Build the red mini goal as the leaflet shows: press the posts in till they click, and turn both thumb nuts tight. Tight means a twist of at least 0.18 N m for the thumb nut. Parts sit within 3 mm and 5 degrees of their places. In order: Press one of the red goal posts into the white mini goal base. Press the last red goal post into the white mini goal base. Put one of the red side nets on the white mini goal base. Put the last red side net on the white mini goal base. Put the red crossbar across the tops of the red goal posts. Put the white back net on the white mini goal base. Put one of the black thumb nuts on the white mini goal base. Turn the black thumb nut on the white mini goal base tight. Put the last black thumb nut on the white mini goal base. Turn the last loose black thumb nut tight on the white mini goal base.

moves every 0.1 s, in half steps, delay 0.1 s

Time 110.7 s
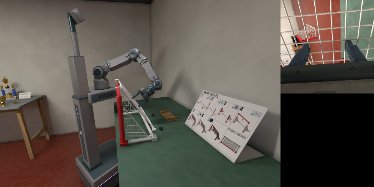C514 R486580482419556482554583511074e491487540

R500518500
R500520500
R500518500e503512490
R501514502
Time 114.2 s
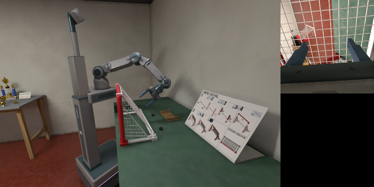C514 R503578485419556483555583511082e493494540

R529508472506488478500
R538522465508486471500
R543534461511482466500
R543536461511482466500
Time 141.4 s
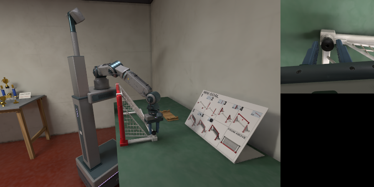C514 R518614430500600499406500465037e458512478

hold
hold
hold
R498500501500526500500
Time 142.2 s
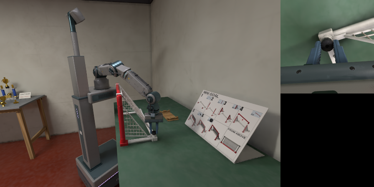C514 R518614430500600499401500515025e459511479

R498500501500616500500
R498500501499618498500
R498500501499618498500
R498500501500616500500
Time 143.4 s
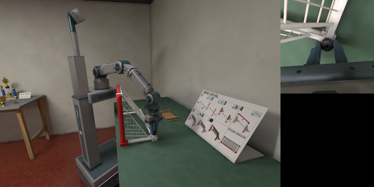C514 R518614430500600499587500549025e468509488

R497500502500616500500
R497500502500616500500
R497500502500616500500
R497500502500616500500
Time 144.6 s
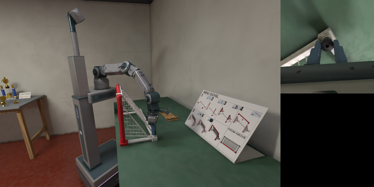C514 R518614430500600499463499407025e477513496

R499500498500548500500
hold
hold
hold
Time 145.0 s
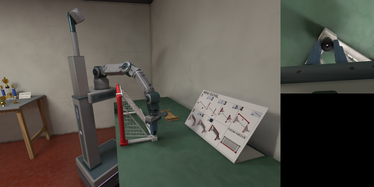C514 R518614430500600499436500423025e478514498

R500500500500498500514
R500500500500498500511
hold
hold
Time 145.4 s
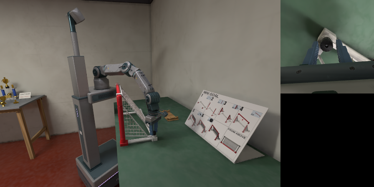C514 R518614430500600499436499423036e478514498

R498500501500476500500
R498500501500432500500
R500500500500398500500
R502498499500386500500
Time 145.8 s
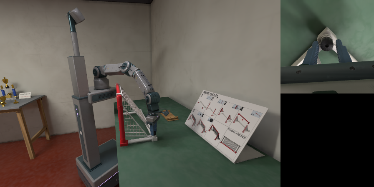C514 R518614430500600499462499407036e478513497

R500498500500384500500
R500500500500384500500
R498500501500384500500
R500500500500384500500
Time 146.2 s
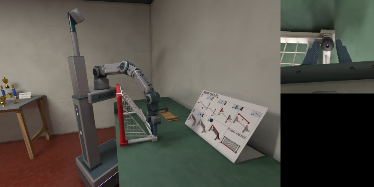C514 R518614430500600499542499409036e475512494

R500498500500386500500
R500500500500386500500e480492480
R501500502500384500500
R498500501500384500500
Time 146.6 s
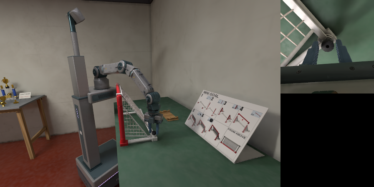C514 R518614430500600499595500469036e472510491

R500500500498386501500
R500500500498386501500
R500500500500384500500
R498498501501384502500
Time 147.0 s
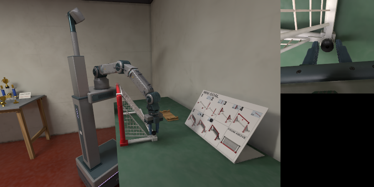C514 R518614430500600499592500540036e469509488

R500498500501386502500
R500500500500386500500
R500502500500384500500
R498500501500384500500
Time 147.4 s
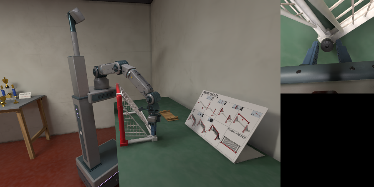C514 R518614430500600499523501597036e466510485

R501498502500384500500
R500500500500386500500
R500500500500386500500
R498500501500386500500
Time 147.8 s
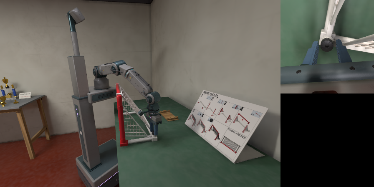C514 R518614430500600499445501583036e463510482

R501500502500384500500
R500500500498384501500
R500500500498384501500
R500498500500384500500
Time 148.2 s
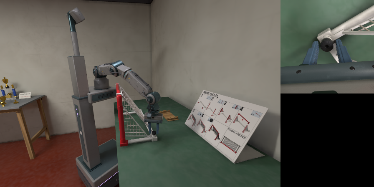C514 R518614430500600499401500516036e460511480

R500498500500410500500
R500500500500454500500
hold
hold
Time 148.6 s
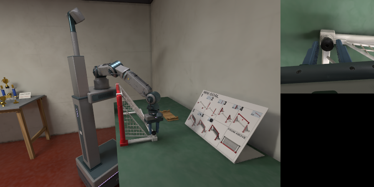C514 R518614430500600499406499465036e458512479

R500500500500500500463
hold
R500500500
hold
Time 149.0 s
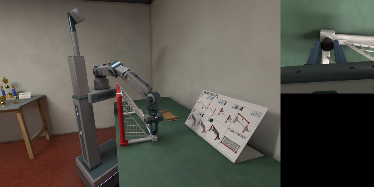C514 R518614430500600499406500465025e458512479

R500500500500524500500
R500500500500568500500e502500503
R500500500500600500500
R500500500500610500500
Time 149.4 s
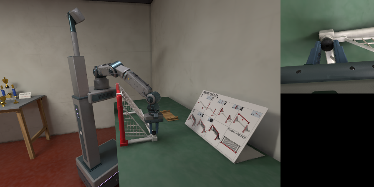C514 R518614430500600499400500495025e458512479

R498500501500612500500
R498500501499612498500
R497500500499612498500
R497500500500612500500
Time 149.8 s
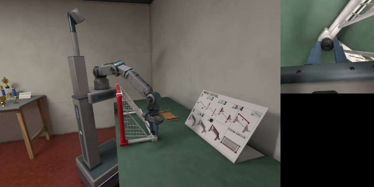C514 R518614430500600499426500567025e461511481

R497500500500612500500
R496500501500612500500
R496500501500614500500
R497500502500614500500
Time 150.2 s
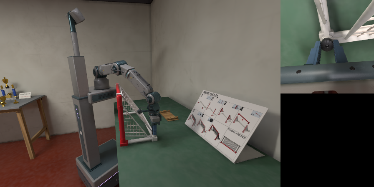C514 R518614430500600499497501600025e464510484

R497500502500612500500
R497500502500612500500
R497500502500612500500
R497500502500612500500
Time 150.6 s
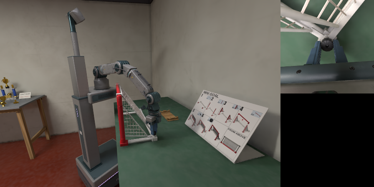C514 R518614430500600499570500571025e467510487

R497500502500612500500
R497500502500612500500
R497500502502612499500e510502510
R497500502502612499500
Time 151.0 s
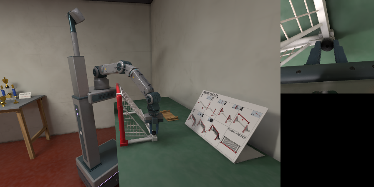C514 R518614430500600499600500500025e471510490

R497500502500612500500
R497500502500612500500
R498500501500612500500
R498500501500614500500
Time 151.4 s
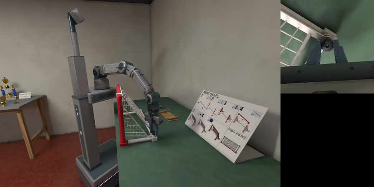C514 R518614430500600499570500428025e473511492

R498500501500614500500
R498500501499612498500
R498500501499588498500
R500500500500548500500
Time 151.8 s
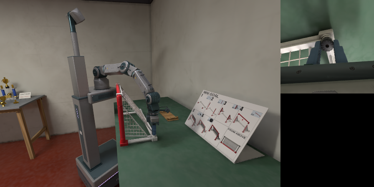C514 R518614430500600499499499400025e476512495

hold
hold
hold
R500500500499528498500
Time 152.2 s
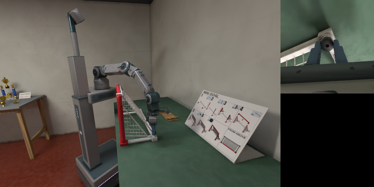C514 R518614430500600500487499401025e477513496

R500500500500552500500
R500500500500544500500
hold
hold
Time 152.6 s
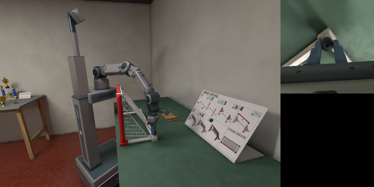C514 R518614430500600500463500407025e477513497

hold
R500500500500528500500
R500500500500552500500
R499500498500544500500
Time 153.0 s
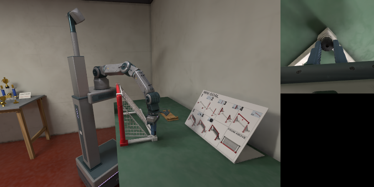C514 R518614430500600500453500412025e477513497

hold
hold
hold
R500500500500504500514
R500500500500504500513
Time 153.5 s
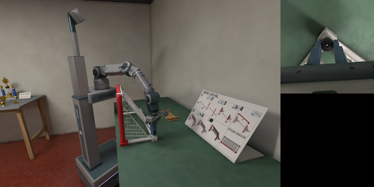C514 R518614430500600500442500419025e478514497

hold
hold
R500490500
R500474500
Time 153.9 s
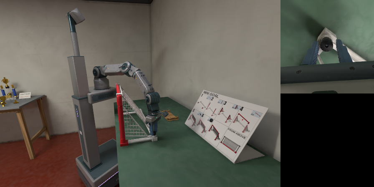C514 R518614430500600500441500420038e478514497

R501456502
R500444503
R500444500
R500456500
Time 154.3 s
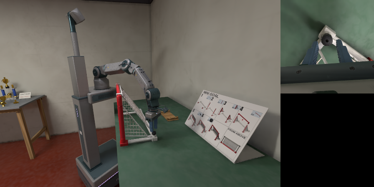C514 R518606430500600499440500420038e478508499

R498474501
R500488500
hold
hold
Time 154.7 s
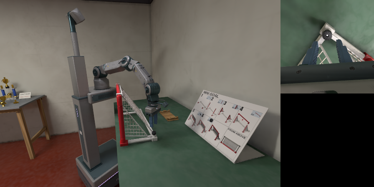C514 R518600430500600500440500420038e478503500

hold
R500480503498492501512
R500456510498486501500
R503430526500478500500
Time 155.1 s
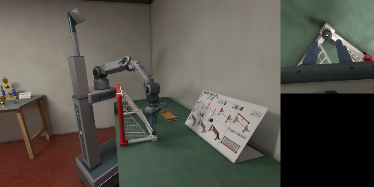C514 R518599430500600499442499419049e478503500

R503420546502472499500
R506422566500466500500e495404549
R507432583500466500500e496406559
R507446596501466502500e493414566
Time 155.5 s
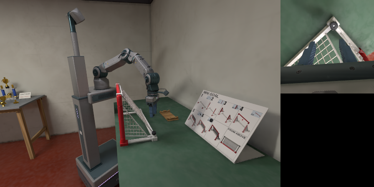C514 R519584438500600499458499409050e478487508

R507458603501466502500e494426571
R508470608501464502500
R507480609500464500500
R508490611500466500500
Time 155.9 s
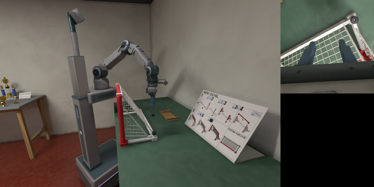C514 R521574459500600499482499402050e477470522

R509498612501466502500
R509508612501466502500
R508516611501466502500
R507524609500466500500
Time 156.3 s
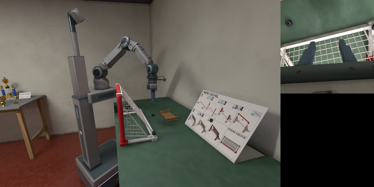C514 R523574482500600499507499400050e475462534

R507532603500466500500
R508544601500466500500
R507556593501466502500
R507570586501464502500e522524516
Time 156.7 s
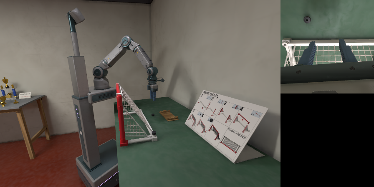C514 R525580504500600499531499405050e475460544

R504580573500466500500
R504586553502468499500
R503586536502470499500
R502570519500476500500
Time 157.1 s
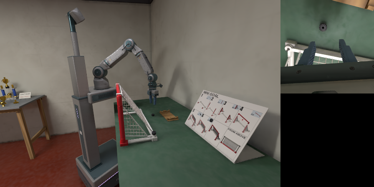C514 R526596519500600499553499415050e481466547

R500548510500484500500
R500522503
R500506500
hold
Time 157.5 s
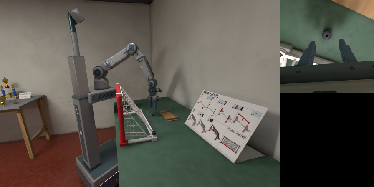C514 R526607522500600500564500423050e485473545

hold
R497512500500506500494
R497528500500510500500
R497546500500512500500
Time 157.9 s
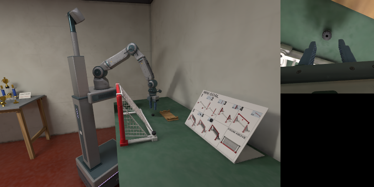C514 R526609522500600500561500421044e486474545

R499554498500510500500
R499552498
R499544498
R498534501
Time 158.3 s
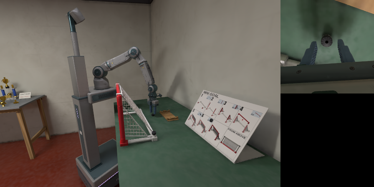C514 R526619522500600500557500418044e489482544

R500524500
R500512500
R500504500
hold
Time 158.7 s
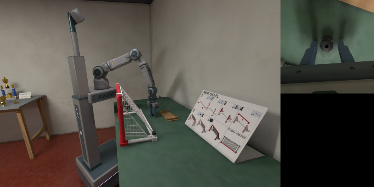C514 R525624521500600500557500418044e491486543

R500500500500500500460
R500500500500500500460
R500500500500500500473
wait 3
R498478501
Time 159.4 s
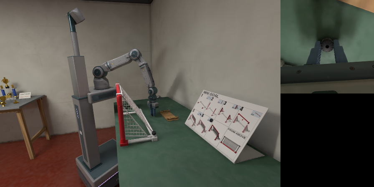C514 R526624521500600500557500418025e491486543

R497456502
R492430506500506500500
R478418514500512500500
R455422530500520500500e458420528
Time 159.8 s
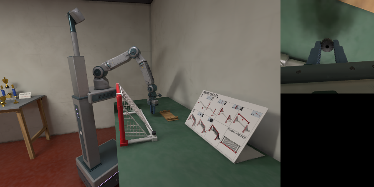C514 R525616522500600500556500417025e488480545

R430438547500526500500e456424532
R418452554501530502500e456432535
R416460558500530503500e457440536
R418470557500530503500e460450534
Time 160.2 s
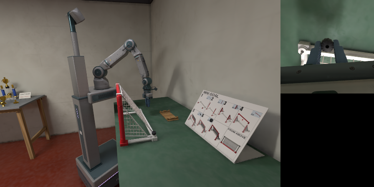C514 R513602530501600500541500409025e480464551

R422480553500528500500e467460529
R442496540500520500500e481478515
R463506524501514502500
R485508510
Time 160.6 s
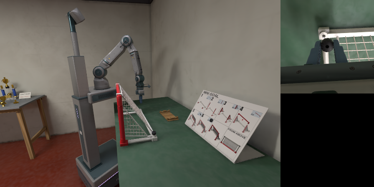C514 R497598541501600499523499403025e473455556

R495504504
hold
hold
R500512500
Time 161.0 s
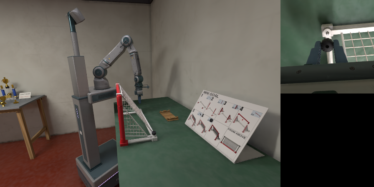C514 R495599543500600500520500402025e473456556

R500524500
R502538499
R503542500
R503536500
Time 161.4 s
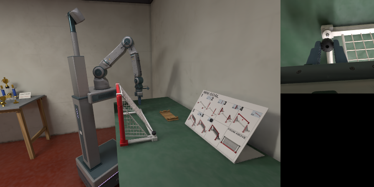C514 R495603543500600500520500402025e476459554

R500526500
R500518500499500498500
R500516500
R500516500
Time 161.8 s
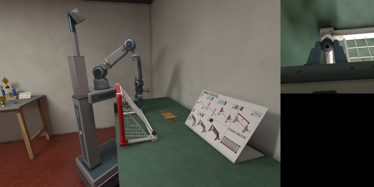C514 R496610543500600500520500402025e480464550

R500516500
R500516500
R500516500
R500508500
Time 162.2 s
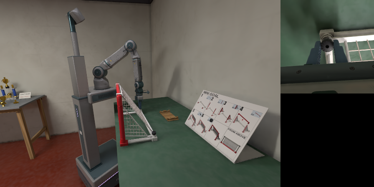C514 R496613543500600500520500402025e482467549

hold
hold
R501504502500542500500
R501504502500586500500
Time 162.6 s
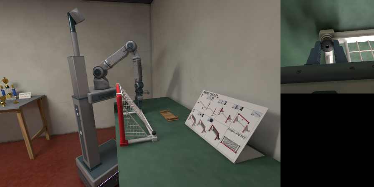C514 R495613543500600500520500402025e482468549

R503504500500606500500
R503502500500608500500
R502502499500608500500
R502502499500602500500
